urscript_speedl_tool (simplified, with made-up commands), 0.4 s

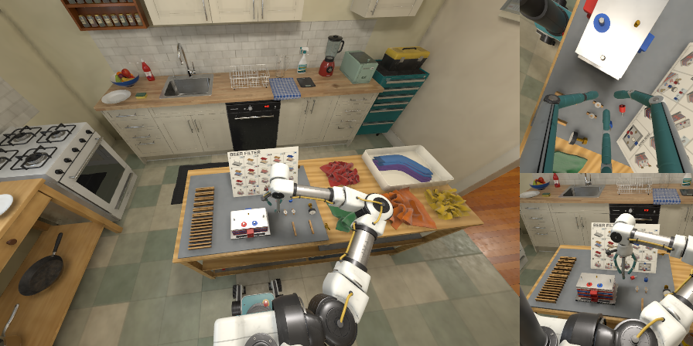R 79 859 429, 0 100 1, -10 -1 99, 37, tips 0 -25 199, 21 12 199, -22 13 200. Base. Camera 1000, 0 80 61, 100 0 0

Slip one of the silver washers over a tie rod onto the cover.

speedl(in_tool([-0.109, 0.016, 0.105, 0.00, -0.01, -0.01]), a=5)
rq_move(235)
set_thumb([0.000, 0.011, -0.002])
set_index([-0.011, -0.006, -0.004])
set_middle([0.013, -0.009, -0.004])
set_base([0.000, 0.000, 0.000])
